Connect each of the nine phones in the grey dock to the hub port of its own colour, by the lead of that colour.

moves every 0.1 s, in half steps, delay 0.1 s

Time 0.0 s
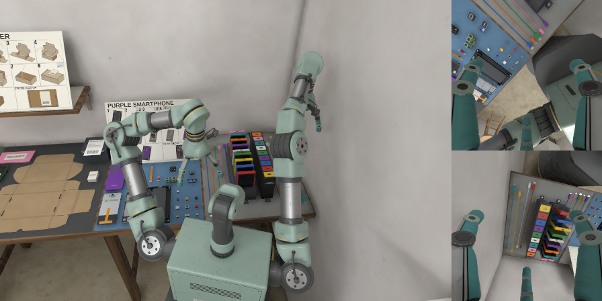C540 R568659471500600500402500520142t500418647i571541647m429541647e549637415 L478681433500600500598500480142t500582647i571459647m429459647e416651442

R501500496 L502498498
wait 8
R501498496t500501500i499500500m501500500 Lt500499500i499501500m501501500
R501494496t500509500i492496500m508496500 L501492496t500491500i492505500m508505500
R501490496t500512500i490494500m510494500 L501488496t500488500i490506500m510506500
R500490496t500511500i491494500m509494500 L501486496t500489500i490506500m510505500
R501492494t500508499i491495499m509495499 Lt500492500i491505500m509505500
Rt500506500i491495500m509495500 Lt500494500i490505500m510505500
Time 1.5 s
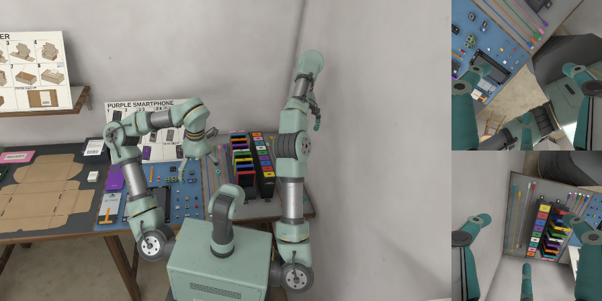C540 R568658471500600500402500520123t500431647i560535647m440535647e551637414 L479679433500600500598500480123t500569647i560466647m440465647e416650441

Rt500505500i491495500m509495500 Lt500495500i490505500m510506500
Rt500506500i490494500m510494500 L500498498t500495500i490505500m509506500
Rt500507500i490494500m510494500 Lt500493500i490506500m510506500
Rt500508500i490494500m510494500 Lt500492500i490506500m510506500
Rt500508500i490494500m510494500 Lt500492500i490506499m510506499
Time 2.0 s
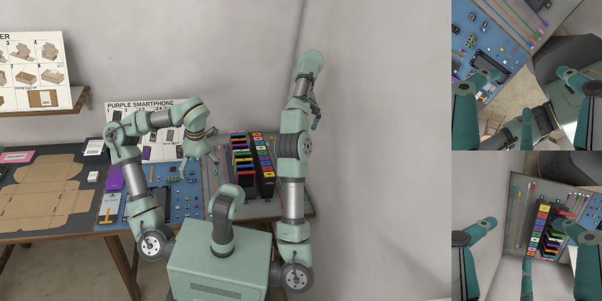C540 R568657471500600500402500520094t500441647i546526647m454526647e552636414 L478679433500600500598500480094t500560647i545473647m454474647e416650441

R501498494t500508500i490494500m510494500 L501496496t500492500i490506494m510506494
R503498494t500508500i490494500m510494500 Lt500492500i490506490m511506490
Rt500508500i489494500m511494500 Lt500491499i489507487m511506487
Rt500511500i490494500m510494500 Lt500489495i490506491m510505491
Rt500512500i495497500m505497500 L501498496t500488491i491506495m509505495
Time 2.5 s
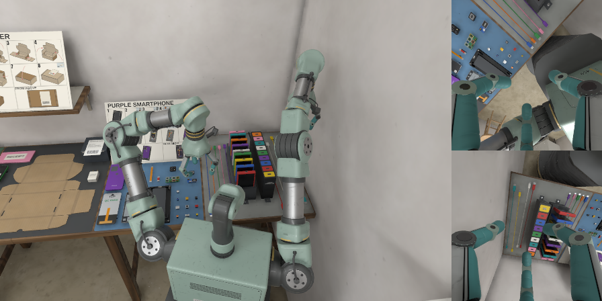C540 R568657471500600500402500520063t500453647i531518647m469518647e552636414 L478679432500600500598500480059t500547646i529483635m471484635e416650441

Rt500512500i496498500m504498500 Lt500488489i491505499m509505499
Rt500505500 Lt500487490i495503499m505503499
Rt500509497i487492495m513492495 Lt500490494i495503500m505503500
R500498496t500505500i499500500m501500500 L502496498t500493497i496502500m504502500
R500492496t500511497i488493495m512493495e500496504 L502490498t500495499m503502500e500494502
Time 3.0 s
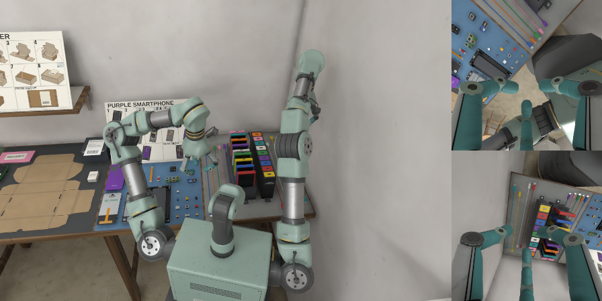C540 R568657471500600500402500520038t500468646i521512645m479512645e552636414 L478679432500600500598500480032t500528633i519489633m481489633e416650441

R500482496t500501501i506503502m494503502e500486504 L502480498t500496500e500484502
R501470496e500474504 L501468496t500495500e500472502
R501456496e502462504 L501458496t500496499i496502498m504502498e500460502
R501446496e507452505 L501446496t500499500i500500499m501500500e500450502
R501434496e508444503 L500434498t500497499i496502498m504502498e500440498
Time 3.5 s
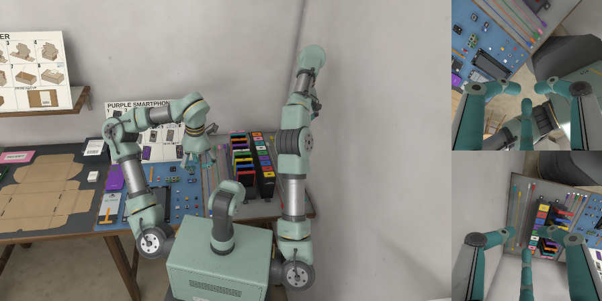C540 R568652471500600500402500520042t500471646i525514646m475514646e552632414 L479674432500600500598500480022t500521632i515491632m485491632e416646441

R501424496e508440501 L500424498t500493496i491505494m509505494e501432494
R501424496e506438501 L500424498t500499500i500501500m500501500e501432496
R501426496e504440503 L502428498t500500501i504498502m496498502e502434498
R500432498e505442505 L502434498t500502503e502438500
R500436498e505442505 L502436498e502438502
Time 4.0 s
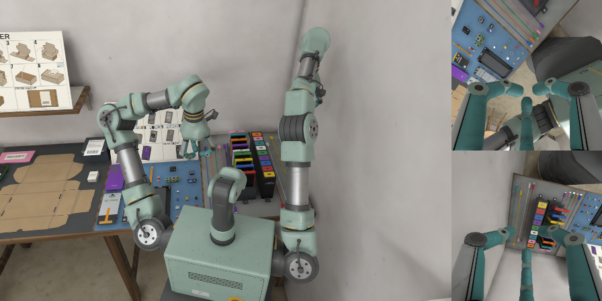C540 R568639471500600501402500520043t500470646i526514647m474514647e552620413 L478661432500600500598500481018t500519632i514492631m486492631e416633440

R500436498e503442506 L502436498e500440502
R502436498e503442506 L501436496e500440502
R502436498e505442505 L501436496e500440502
R502432498e505442505 L501432496e502438500
R501432496e505442505 L502432498e502438500
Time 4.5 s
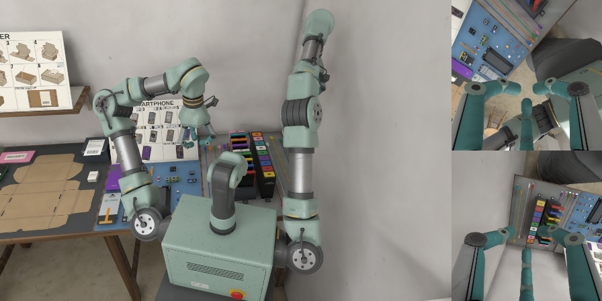C540 R568627471500600501402500520043t500470646i526514647m474514647e552608413 L479648432500600500598500480021t500519633i516491632m484491632e416621440

R501432496e504442503 L502432498e500438500
R501434496e505442505 L502436498e500438502
R502432498e505442505 L500434496e500438500
R500434498e505442505 L500436496e500440502
R500434498e505442505 L500436496e500440502
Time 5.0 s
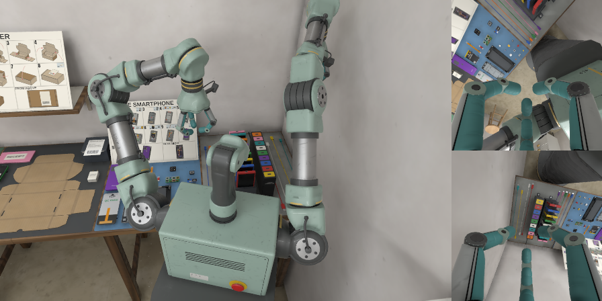C540 R568614471500600501402500520043t500470646i526514647m474514647e552595413 L479636432500600500598500480021t500519633i516491632m484491632e416608440

R500434496e505442505 L502434498e502438502
R501434496e505442505 L502434498e502438502
R501434496e505440505 L502432498e502438502
R501434496e505442505 L501434496e502438502
R501440496e505442507 L501440496e501442506
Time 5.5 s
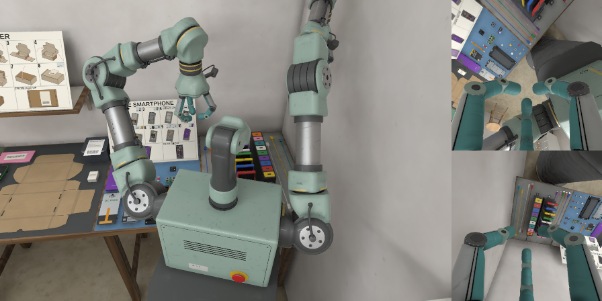C540 R568602471500600501402500520043t500470646i526514647m474514647e552583413 L478624432500600500598500481021t500519633i516491632m484491632e416596440

R502448498e499446508 L501450496e501448508
R502460498e499460508 L502460498e501460508
R502474498e501476508 L502474498
Re503492506
hold
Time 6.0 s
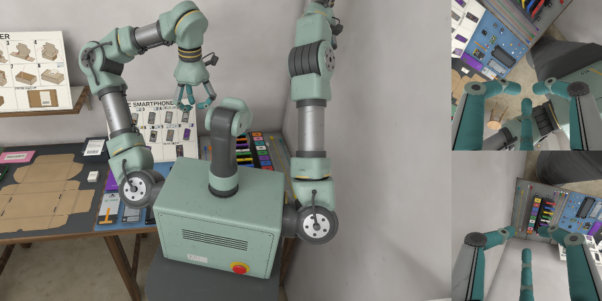C540 R568593471500600500402500520043t500470646i526514647m474514647e552572414 L479615432500600500598500480021t500519633i516491632m484491632e416586441

hold
hold
B499502501
B497508502
B493519505
R491498493 B489530509
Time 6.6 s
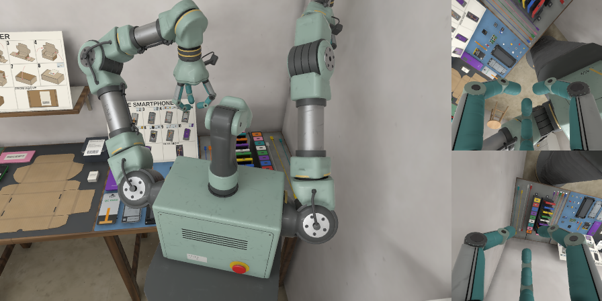C540 R567593471500600500402500520043t500470646i526514647m474514647e550572413 L478615432500600500598500481021t500519633i516491632m484491632e415586441

R481496492 B484540512
B481548514
B478554516
B477558517
B476561518
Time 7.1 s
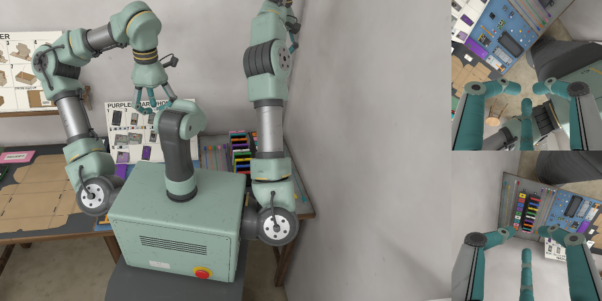C540 R535593469500600500401500515043t500470646i526514647m474514647e525571411 L448615426500600500599500486021t500519633i516491632m484491632e389586432

B476562518
B476560518
B477556517
B480551515
B483544513
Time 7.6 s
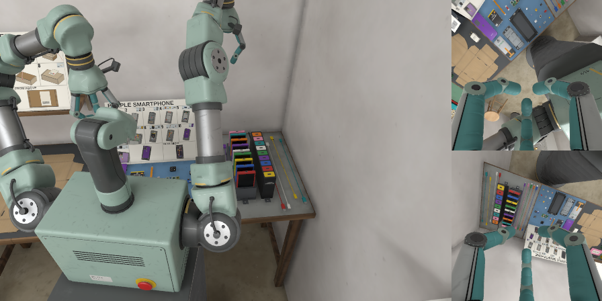C540 R496593465500600500400500509043t500470646i526514647m474514647e490572406 L411615417500600500600500492021t500519633i516491632m484491632e353586419

B486535510
B490525508
B495514504
hold
hold
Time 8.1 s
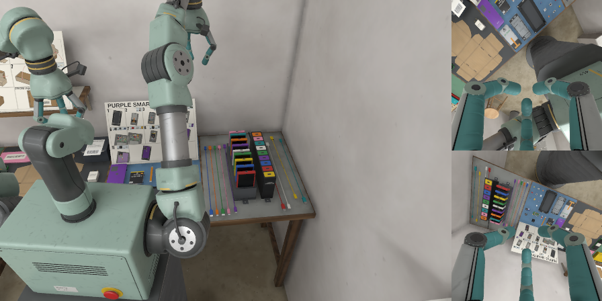C540 R478593462500600500400500506043t500470646i526514647m474514647e472572403 L395615411501600500600499495021t500519633i516491632m484491632e334585412

hold
hold
hold
hold
hold
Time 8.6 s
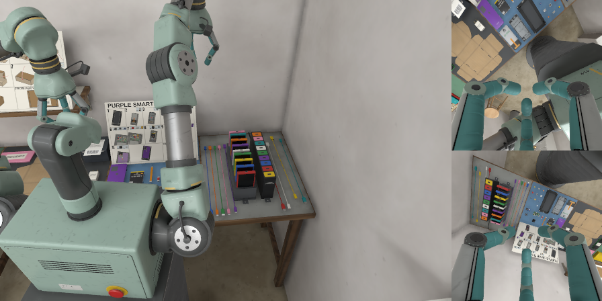C540 R479593462500600500400500506043t500470646i526514647m474514647e471572403 L396615411500600500600500494021t500519633i516491632m484491632e333586411

hold
hold
hold
hold
hold
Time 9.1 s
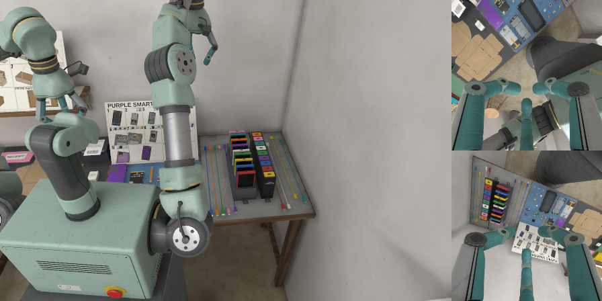C540 R479593462500600500400500506043t500470646i526514647m474514647e471572403 L396615412500600500600500494021t500519633i516491632m484491632e333586411

hold
hold
R503500496
R513502494500504498500
R527502491498510496500
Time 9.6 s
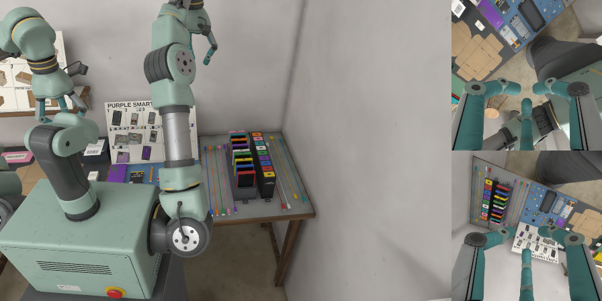C540 R479593462500600500400500506043t500470646i526514647m474514647e471572403 L396615411500600500600500494021t500519633i516491632m484491632e333586411

R542500485497518492500
R560498476497524490500
R575496468496532486500
R590496459494538485500
R604492447494546481500
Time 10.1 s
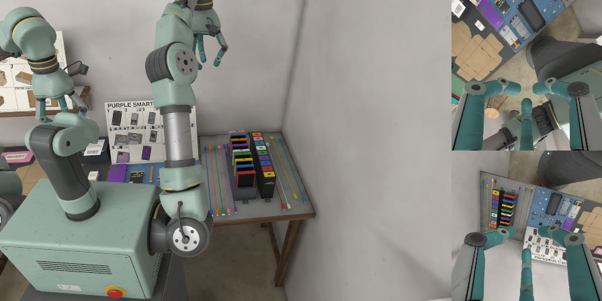C540 R488593459506600497402506520043t500470646i526514647m474514647e472571402 L396615411500600500600500495021t500519633i516491632m484491632e333586411

R615490433492552481500e509494495
R623484418491558479500e509494493
R627480401491564479500e511494493
R628474383491570477500e511492489
R626470363491574477500e510488487
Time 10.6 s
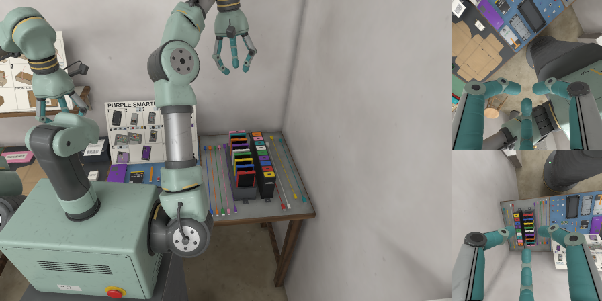C540 R511590446516598488417520552043t500470646i526514647m474514647e473569400 L396615412500600500600500494021t500519633i516491632m484491632e333586411

R617464344491578479500e512488484
R605462328492582481500e512486482
R589460313494586483500e510486481
R572462301496588484500e507486479
R548464292496588486500e505486479
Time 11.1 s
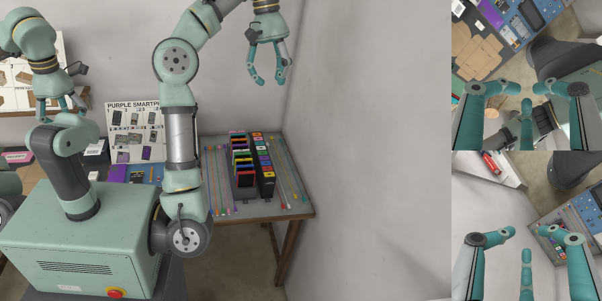C540 R533584415518595474459532585043t500470646i526514647m474514647e475566396 L396615411500600500600500494021t500519633i516491632m484491632e333586411

R526468287499588488500e503486477
R501474286501588492500e503488477
R480480293503588494500e501488478
R461488301505586495500e499488478
R442496314506582497500e497488478
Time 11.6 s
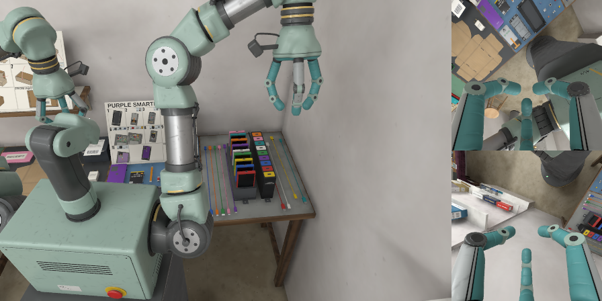C540 R536578375506594467515532594043t500470646i526514647m474514647e475563390 L396615411500600500600500494021t500519633i516491632m484491632e333586411

R428504330508578501500e496490480
R418510347510572503500e496492480
R413516366512568502500e496492482
R411520384512562502500e494494485
R411524402512558502500e494494487
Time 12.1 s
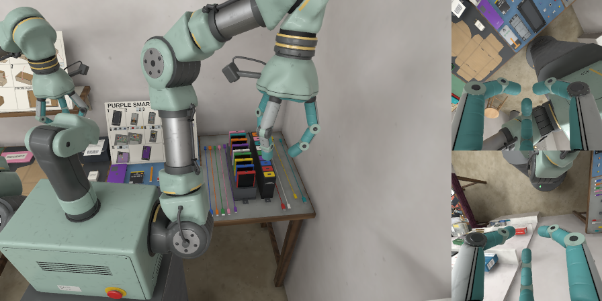C540 R521580344490596475559526577043t500470646i526514647m474514647e475560385 L396615411500600500600500494021t500519633i516491632m484491632e333586411

R415526420513552504500e495496489
R421526435513546504500e495496491
R431524448512538502500e497498492
R442520459510530503500
R454518470508524503500
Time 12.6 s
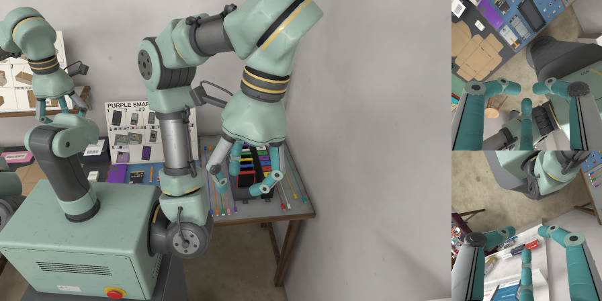C540 R506585331483598488580521556043t500470646i526514647m474514647e473559382 L396615411500600500600500494021t500519633i516491632m484491632e333586411

R467512478506518503500
R480508484504512501500
R491504491
hold
hold
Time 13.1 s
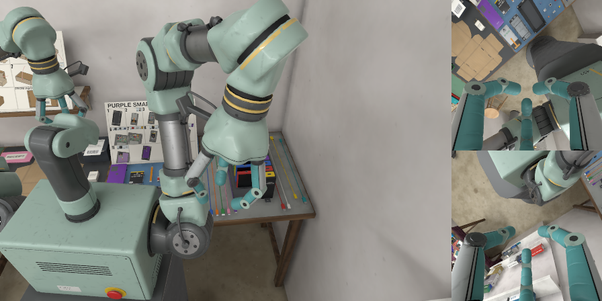C540 R500587328481598493585520548043t500470646i526514647m474514647e473559381 L396615411500600500600500495021t500519633i516491632m484491632e333586411

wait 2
R500498496
R497498492500502500500
R493496489502506500500e506500503
R488496483502510498500e508498501
R483496480504514498500e512498499
R477494475503518496500e512496497
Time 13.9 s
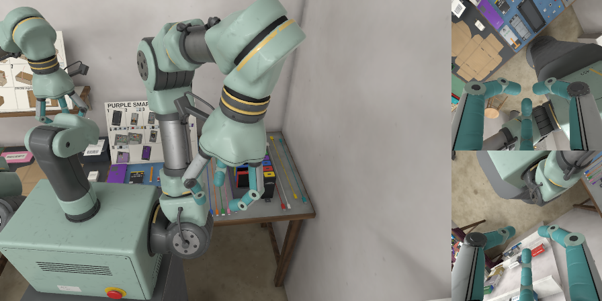C540 R499587327481598494586520546043t500470646i526514647m474514647e474559381 L396615411500600500600500494021t500519633i516491632m484491632e333586411

R470494471503522496500e515496492
R464492468503526496500e517496492
R458494467505528495500e519494490
R451494466505532495500e523494487
R445494467505536495500e524492485
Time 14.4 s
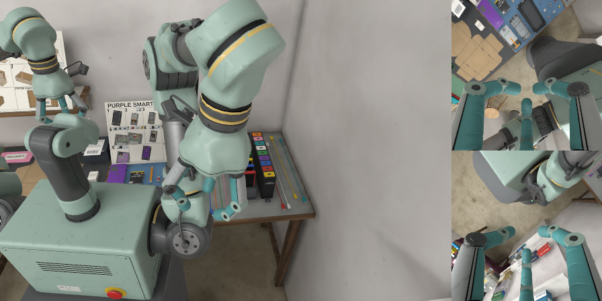C540 R493586322483599499593516534043t500470646i526514647m474514647e476558379 L396615411500600500600500494021t500519633i516491632m484491632e333586411

R440492469505540495500e526494485
R434492474505544495500e528494484
R429492479503546496500e530494484
R424492485503548496500e532494484
R419492494504550498500e534494482
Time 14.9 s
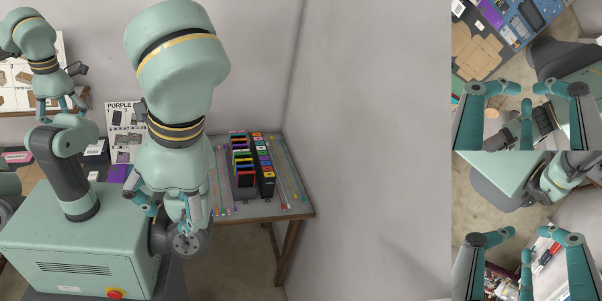C540 R482585317488599507599511509043t500470646i526514647m474514647e481556375 L396615411500600500600500494021t500519633i516491632m484491632e333586411

R418490502502554498500e536496481
R417490512502556498500e538496481
R416488523500558500500e538498483
R420486534500558500500e540498483
R423484546498560502500e540500483
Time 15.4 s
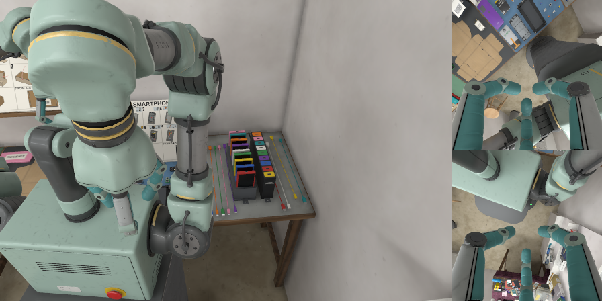C540 R466583318494599511596509473043t500470646i526514647m474514647e488555371 L396615411500600500600500494021t500519633i516491632m484491632e333586411

R431484557496560502500e542500485
R438482568496562502500e542502485
R445480579495560505500e545502486 L502498498
R452480601497552506500e548506494
R461482636497534510500e554512513
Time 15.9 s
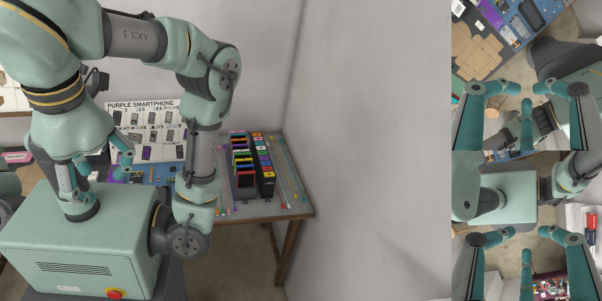C540 R452581329498599511578508438043t500470646i526514647m474514647e495555368 L396615411500600500600500495021t500519633i516491632m484491632e333586411

R472490677501516512500e559520535
R486502711505502509500e561530553
R493518721500506504500e550532562
R489534703490522499500e528530565
R482546674479542497500e506524562
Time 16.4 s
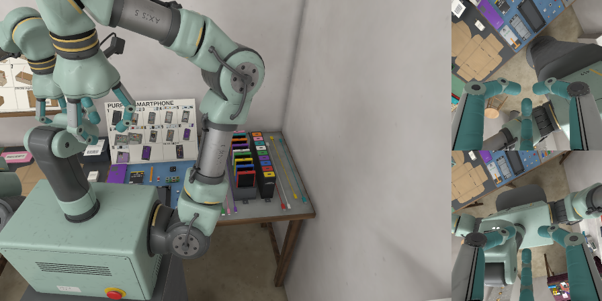C540 R446579362494599510567512427043t500470646i526514647m474514647e505559374 L396615412500600500600500494021t500519633i516491632m484491632e333586411

R476554646473554495500e491520560
R476560628471560496500e487520554
R480562615471560496500e484520550
R487564608473560493500e486520548
R494564599477556493500e487520544
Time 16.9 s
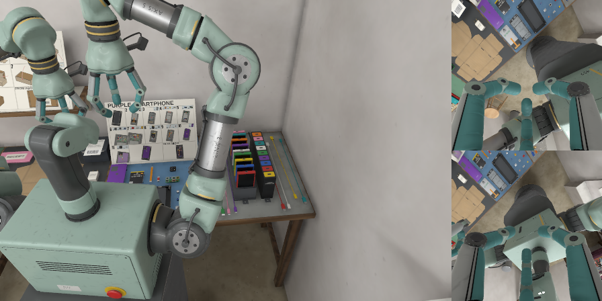C540 R442589392497600494540496409043t500470646i526514647m474514647e505563385 L396615411500600500600500494021t500519633i516491632m484491632e333586411

R499562591479552493500e489518542
R502560580483548494500e491518537
R505556570485544494500e492516533
R506550560487538494500e494516529
R508544551489534495500e493514525
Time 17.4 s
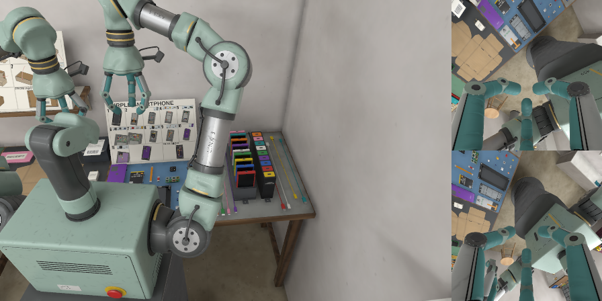C540 R441602410497598481506481402043t500470646i526514647m474514647e503566392 L396615412500600500600500494021t500519633i516491632m484491632e333586411

R507538541491528495500e495512521
R508530531494522497500e496510517
R507522523496516497500e496508515
R506514513496510499500e497506510
R503506506498506498500e497504508
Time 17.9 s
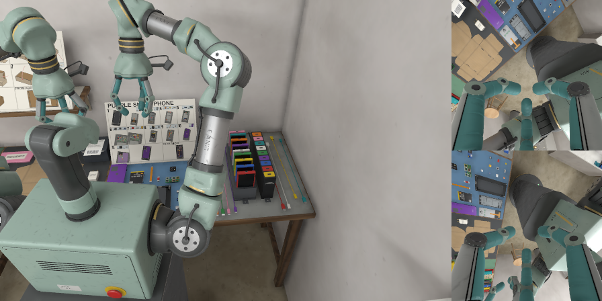C540 R442609418497597475487475404043t500470646i526514647m474514647e502568396 L396615412500600500600500494021t500519633i516491632m484491632e333586411

Re497502504
hold
hold
hold
B500499497
B502497490
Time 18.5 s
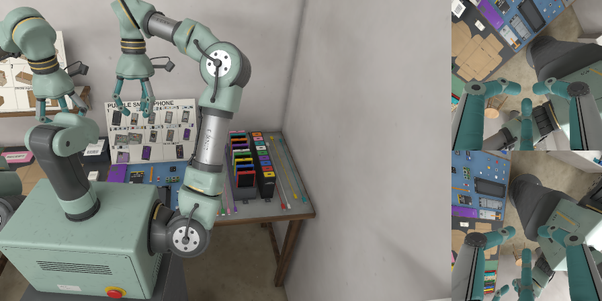C540 R443610420497596474485474405043t500470646i526514647m474514647e502568396 L396615411500600500600500494021t500519633i516491632m484491632e333586411

B504495479
B506492468
B507488457
B509485447
B511483438
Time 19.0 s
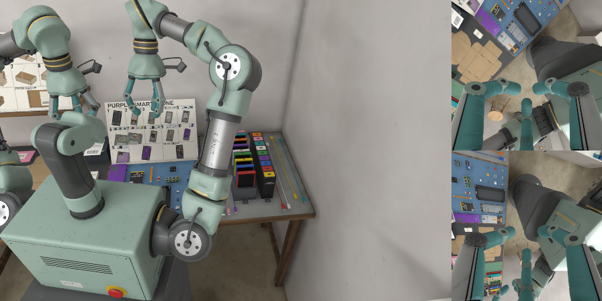C540 R452610420495596474477474406043t500470646i526514647m474514647e510568392 L405615416500600500599500486021t500519633i516491632m484491632e343586421

B512481431
B512479425
B513478420
B514477417
B514477416
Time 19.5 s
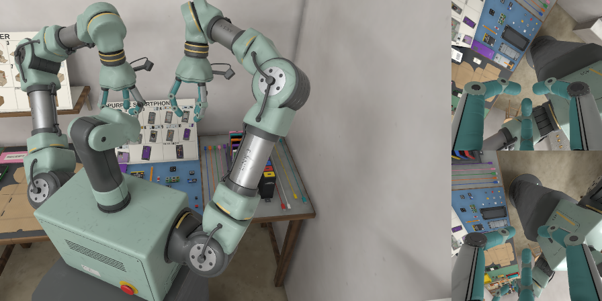C540 R482610416488596476454474415043t500470646i526514647m474514647e530568374 L436615424500600500592500462021t500519633i516491632m484491632e376586444

B513477416
B513477418
B513478422
B512480428
B511482434
